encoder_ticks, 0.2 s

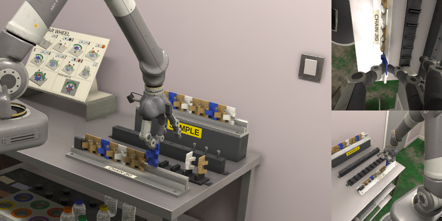R joints 15 26 -2 121 3 31 -47, 535 -116 143, 14 4 -99, 96 22 15, 0, tips 0 -12 175, 30 95 176, 0 8 177, -30 95 177. Torso joints 865. Base. Camera -623 -1369 775, 66 69 -29, 74 -67 8
2213,2340,2028,3421,2086,2404,1513,0,0,-12,175,30,95,176,0,8,177,-30,95,177,865,0,0,2048

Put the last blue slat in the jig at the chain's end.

2214,2352,2030,3420,2092,2391,1515,0,0,10,164,30,95,176,0,-27,157,-30,96,176,865,0,0,2048
